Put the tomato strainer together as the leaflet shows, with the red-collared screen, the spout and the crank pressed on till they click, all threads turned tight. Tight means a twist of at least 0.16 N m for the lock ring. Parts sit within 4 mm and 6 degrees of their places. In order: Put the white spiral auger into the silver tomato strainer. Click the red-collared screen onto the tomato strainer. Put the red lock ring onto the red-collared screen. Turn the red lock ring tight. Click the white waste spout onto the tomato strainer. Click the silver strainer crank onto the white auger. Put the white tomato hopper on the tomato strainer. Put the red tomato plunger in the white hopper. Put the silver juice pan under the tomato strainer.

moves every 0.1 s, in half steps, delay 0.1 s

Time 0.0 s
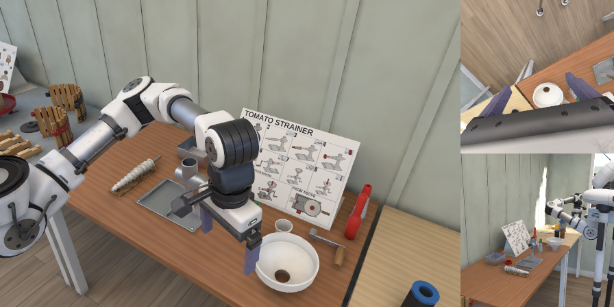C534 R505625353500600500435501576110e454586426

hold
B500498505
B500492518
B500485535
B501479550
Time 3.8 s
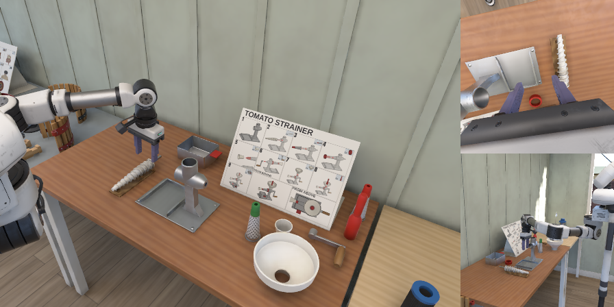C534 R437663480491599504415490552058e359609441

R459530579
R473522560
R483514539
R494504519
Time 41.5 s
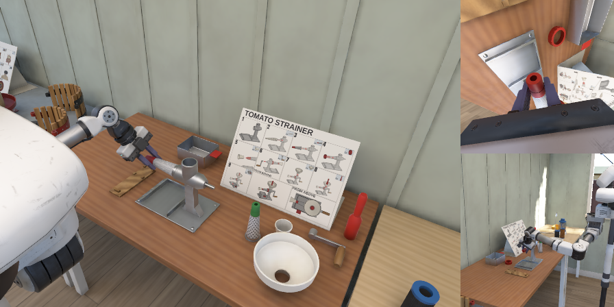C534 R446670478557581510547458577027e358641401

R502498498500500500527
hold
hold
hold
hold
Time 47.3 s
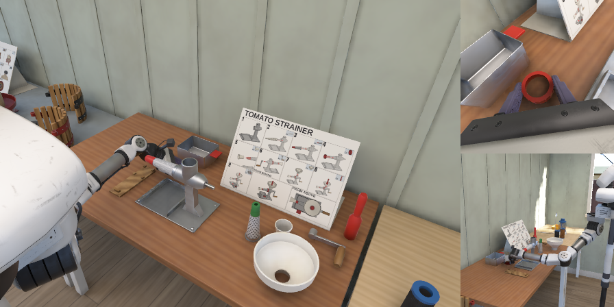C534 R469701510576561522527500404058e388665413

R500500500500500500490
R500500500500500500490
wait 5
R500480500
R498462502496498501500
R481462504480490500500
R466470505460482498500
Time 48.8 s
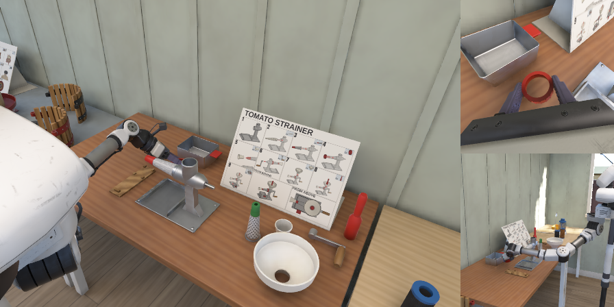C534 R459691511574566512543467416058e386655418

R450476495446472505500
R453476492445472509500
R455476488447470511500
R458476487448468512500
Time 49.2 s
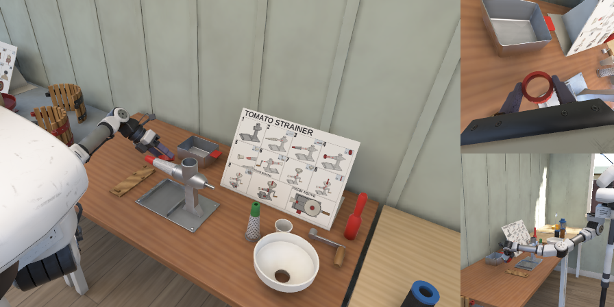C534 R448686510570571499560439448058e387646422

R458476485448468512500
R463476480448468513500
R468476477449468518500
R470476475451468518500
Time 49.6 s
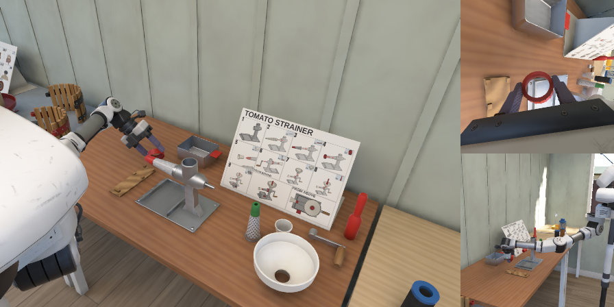C534 R439681507566574487574433491058e387638425

R473478474451468520500
R476480470452468523500
R480478467454466525500
R483480466454466525500
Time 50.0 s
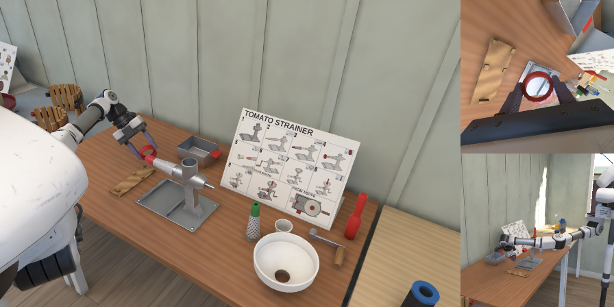C534 R433676501559577474580450533058e388633426

R487480465456466525500
R491484463457466530500
R496484462456466532500
R497484465458466532500
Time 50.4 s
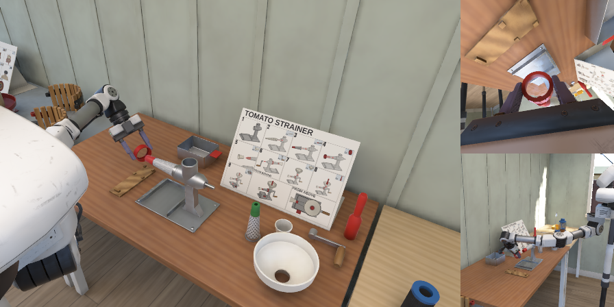C534 R431672494553577464575478562058e385629425

R498488471465470529500e497474503
R501492478470474526500e500468500
R501494486477482520500e507474504
R500496492487488514500
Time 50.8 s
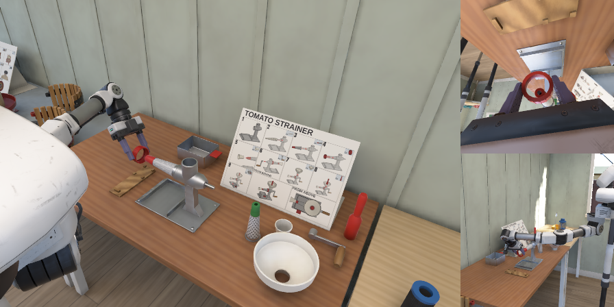C534 R430669486544576453556517581058e384624425

R498498498492494507500
hold
hold
hold
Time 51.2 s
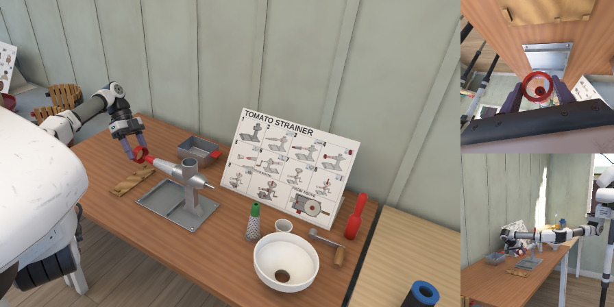C534 R430668486542576450550526582058e386622426

hold
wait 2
R510502492
R522502484502500500500
R536500475
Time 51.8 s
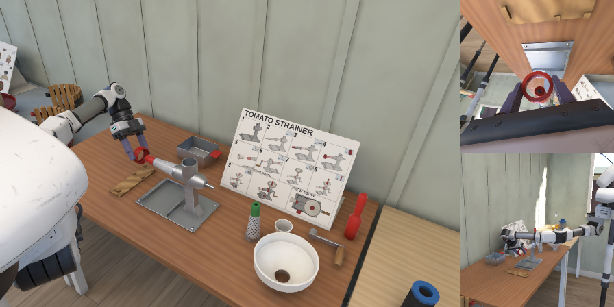C534 R432669484542576450550526582058e385623426

R549500470
R554500467
R552500468
R550498468
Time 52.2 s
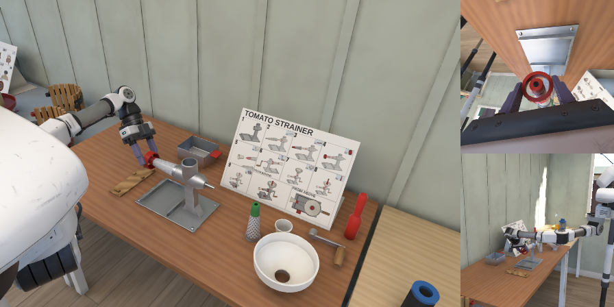C534 R442669478542576451550526583058e381623424

R551498470
R551500470
R549500470
R545500471
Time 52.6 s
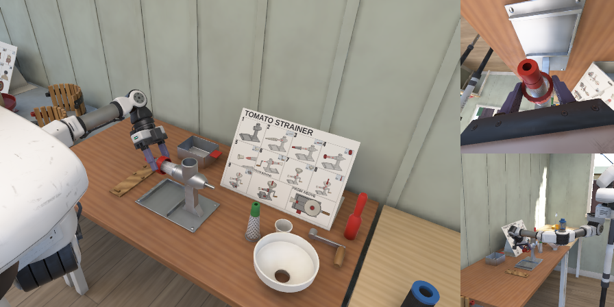C534 R453669471542576451550526583058e380624423

R540500476
R528500483
R519500490
R509500494
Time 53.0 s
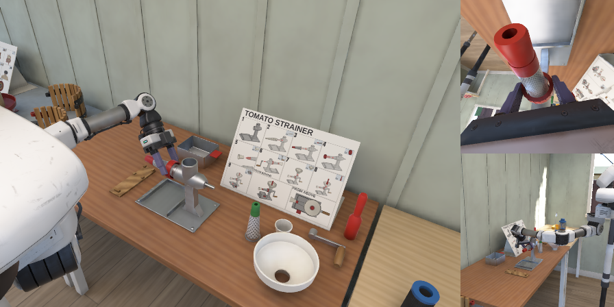C534 R461669466542576451550526583058e380625423

hold
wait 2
R502500498
R507500495
R509500494
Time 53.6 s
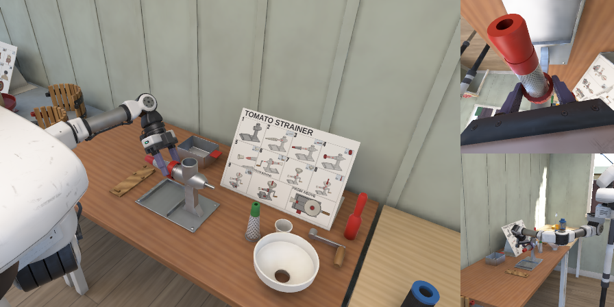C534 R462669465542576451550526583058e380625423

R509500494
R509500496
R507500495
R508500493
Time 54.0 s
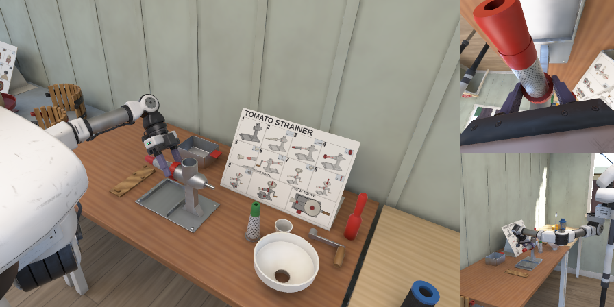C534 R464669464542576451550526583058e381625423

R509500496
R511500494
R500500500500500500500
hold
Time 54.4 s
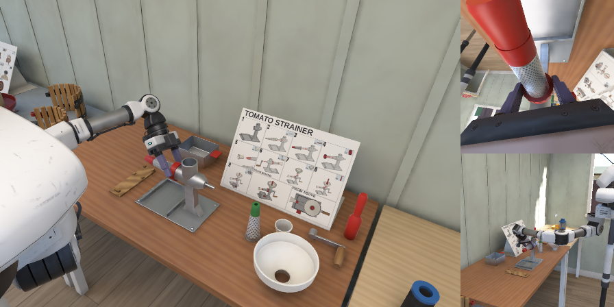C534 R464668464542576451551526582058e381625424

hold
hold
hold
R502500500502500498500
R502500500514500493500
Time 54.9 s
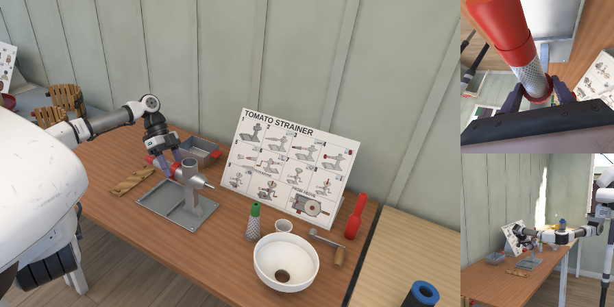C534 R464668464542576451551526582058e381625423

R504500501526500485500
R504500501531500480500
R504500501531500480500
R504500499530500482500
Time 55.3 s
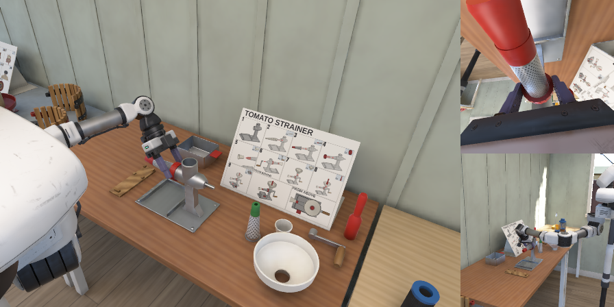C534 R464669464548578461552511585058e374627419

R504500499528500482500
R504500501528500482500
R504500501531500480500
R504500501531500480500
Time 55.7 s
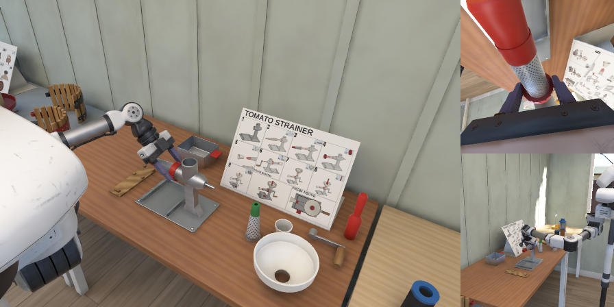C534 R465668464560577481551480584058e365631412

R504500499531500480500
R504500499531500480500
R504500501528500482500
R504500501528500482500
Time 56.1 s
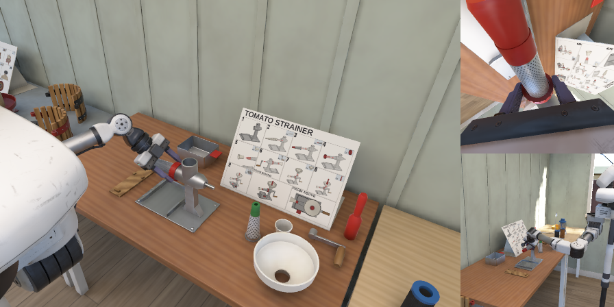C534 R465668465572570499546453575058e358640402

R504500501531500480500
R504500501531500480500
R504500501530500482500
R504500501530500482500
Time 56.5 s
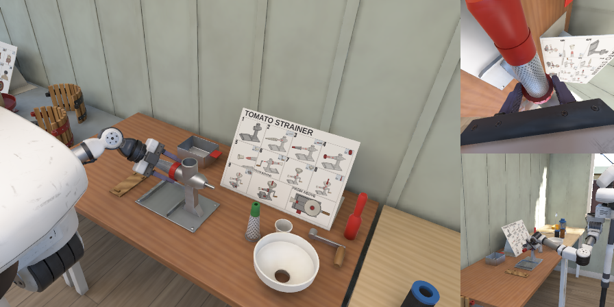C534 R465668465580559512539434564058e355651393

R502500500531500480500
R502498500531500480500
R502498500530500482500
R504498501530500482500
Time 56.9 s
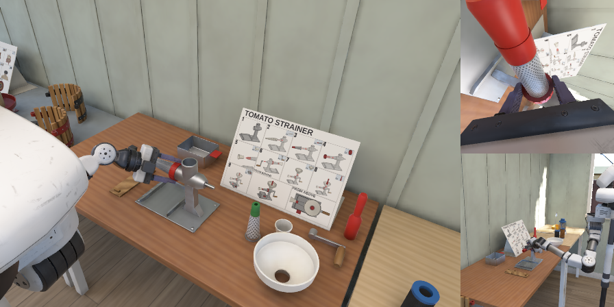C534 R465668465587542524528416546058e356664383

R504498501531500480500
R502498500531500480500
R502498500530500482500
R502498500530500482500
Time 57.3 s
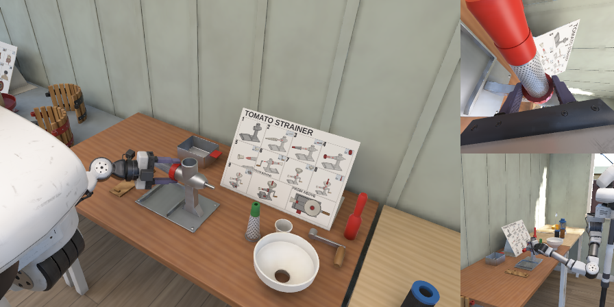C534 R466667466592520533513403522058e363678373

R502498500530500482500
R502498500519500490500
hold
hold
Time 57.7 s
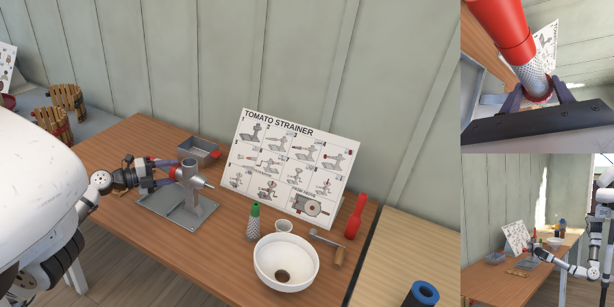C534 R466667466594503535502400503058e373690366

R500500500500500500500
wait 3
R500500500500500500510
R500500500500500500507
hold
hold
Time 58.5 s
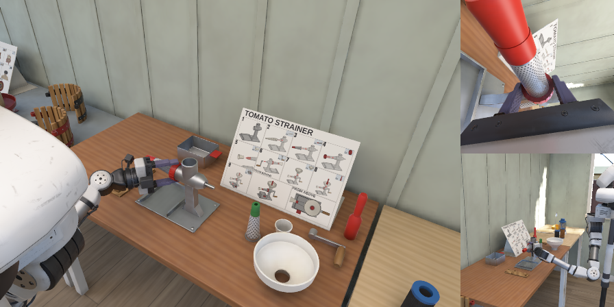C534 R466667466594503535501400503066e373690366

hold
R500502500486500509500
R500504500467500522500
R500504498450500532500
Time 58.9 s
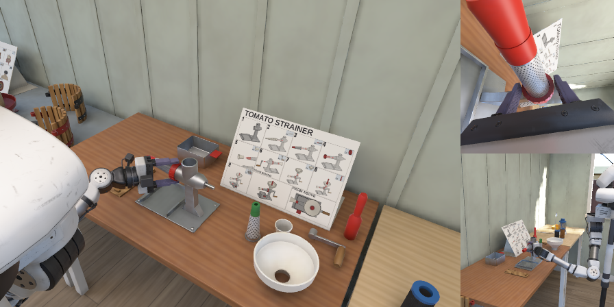C534 R466667466594506535504400508065e370687368

R498506500436500540500e426360590
R498506498427500544500
R497506495420500548500
R495506497415500553500
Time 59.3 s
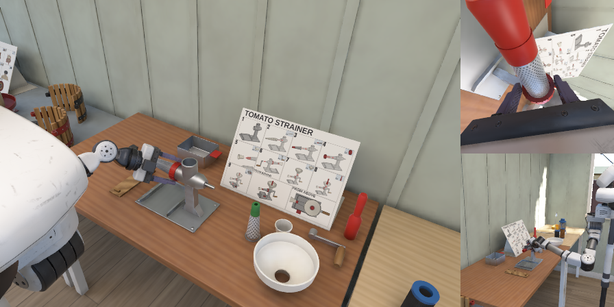C534 R465668465584551518534424555065e355659386

R497504495413500555500
R499498496424500547500
R498498498448500532500
R497500497467500522500
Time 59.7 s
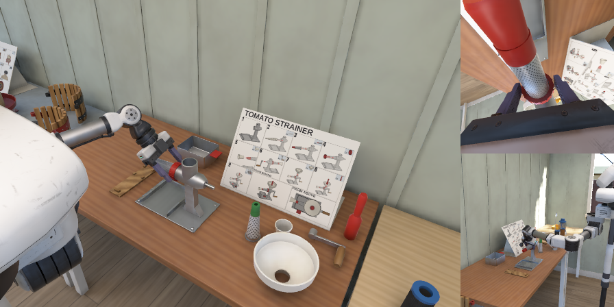C534 R465668464559578479552483584065e364630411

R497500497472500518500
R498500498472500517500
R500500498472500517500
R498500498474500517500
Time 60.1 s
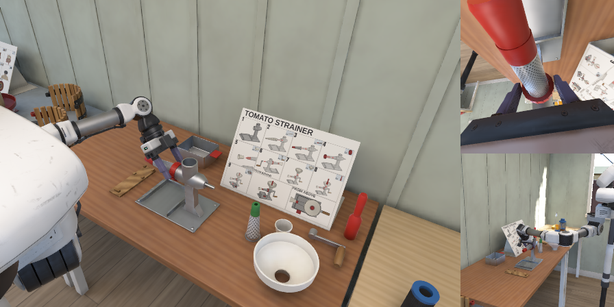C534 R464668464549578461552510585065e373624419

R498500498476500515500
R498500498477500513500
R500500500477500513500
R500500500478502516500
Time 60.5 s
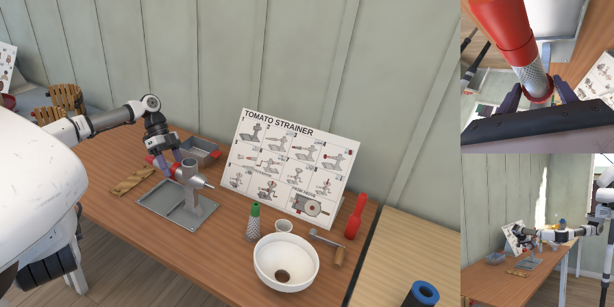C534 R464668463541575448550529582065e381622424

R500500498478502516500
R498500498477500513490
R498498500474500515500
R500500500488500508500
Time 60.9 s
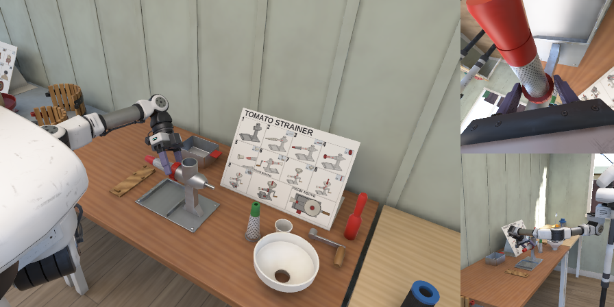C534 R464668463532568434545550574065e390621428

R502502500514500493500
R502502500540500476500e429506469
R503504503563500462500
R505504503576500453500
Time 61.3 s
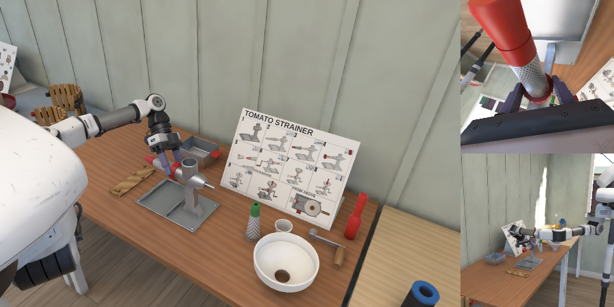C534 R464668464539575446549533580058e387622427

R505504503580500450500
R505502503580500450500
R505502503580500450500
R505500503578502451500
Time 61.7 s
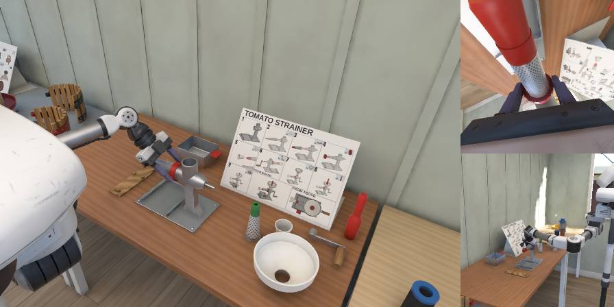C534 R465668465568573493548463579058e362631409

R505498503578502451500
R505496503577502453500e499656387
R506496501571500456500
R504496501559500463507
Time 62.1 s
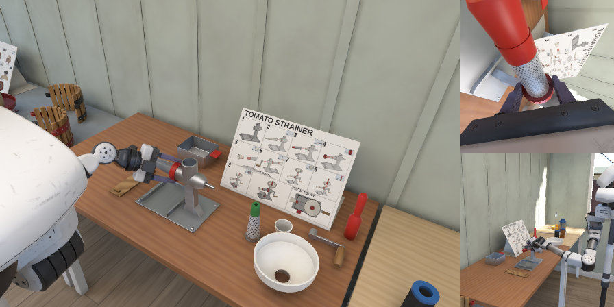C534 R465667466589538527525413541058e355659385

R504496501542500476500
R504498499516500491500
R500502500486500507500
R498504500460502524500
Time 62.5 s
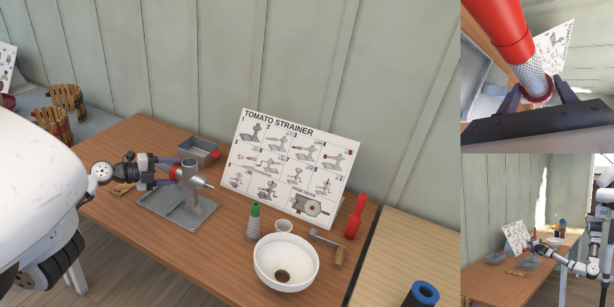C534 R466667465592519533513403521065e363679372

R498506498439502538500
R497506497427500546500e471350606
R497504495422498549500
R497504495422500549500
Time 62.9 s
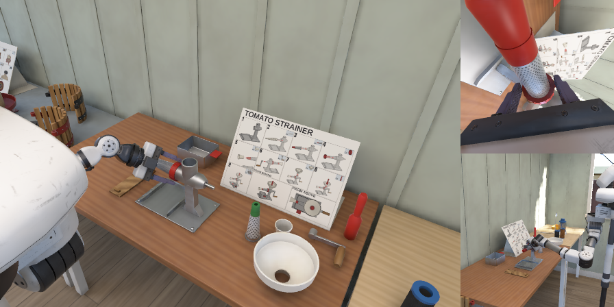C534 R465668465581556514538431561065e354653390

R497504495420500548500
R497498495429500544500
R498496498450500532500
R498500498467500522500
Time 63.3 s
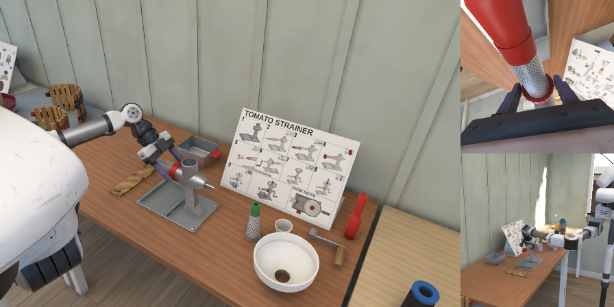C534 R465669464560577479551483584065e365628412

R498502498474500517500
R498500498474502515500
R498500498474500515500
R498500498469500520500
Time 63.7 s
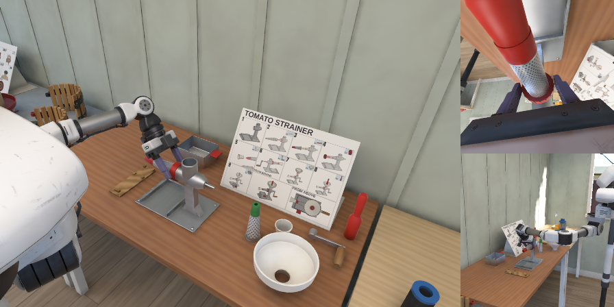C534 R465668464547578459552513584065e374623420

R498500498453500529500
R498500498446500531490
R500500498460502526500
hold
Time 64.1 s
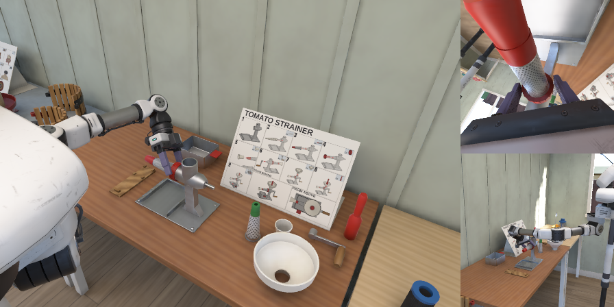C534 R464668463533568434545550574065e389621428

R500500500511500494500
R502502502538500477500
R501502504561500462500e395512447
R503502505576498453500
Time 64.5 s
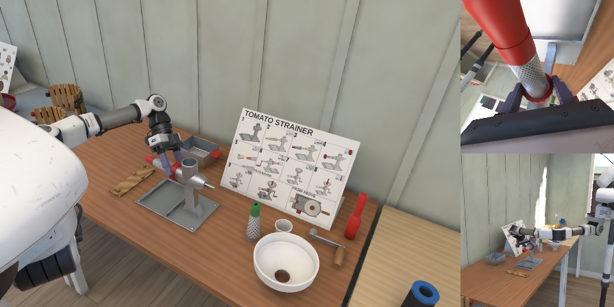C534 R465668463538574445549534580058e387621427

R503502505580500452500
R503502505578500451500
R503500505578500449500
R503498505578500449500e439618393
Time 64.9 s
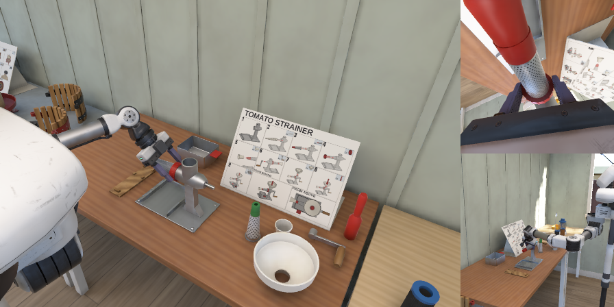C534 R465669465567574491549465580058e363630410

R503496503580500452500
R503496503577500453500
R503496503571502456500
R502496500561502462510
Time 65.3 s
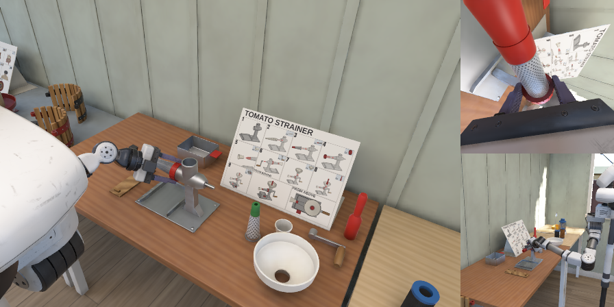C534 R466668465588539526526414543058e354657386

R502496500545500473507
R502498500526500485500
R502498500511500494500
hold
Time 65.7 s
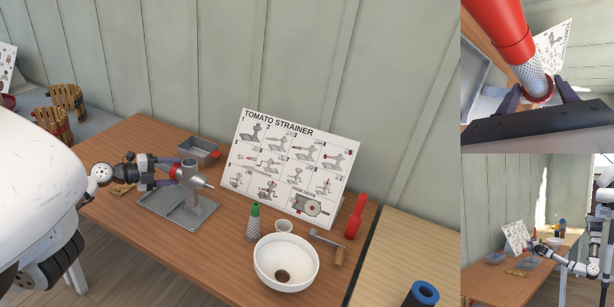C534 R466667466593515533510402517065e363679372

R500500500
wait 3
R500502500483500511500
R498504498463500521500e453422549
R498504498444500533500
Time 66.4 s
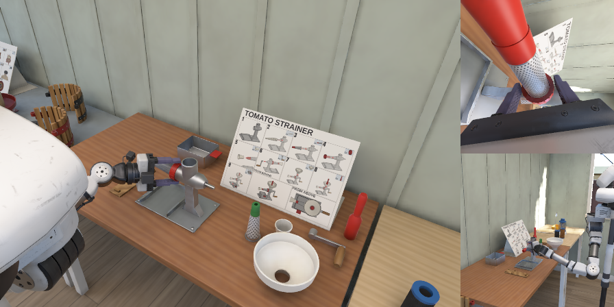C534 R466667466592519533513403521065e362677373

R498506498432500543500
R497504497424500547500
R495506495420500548500e526366610
R497502495420500550500
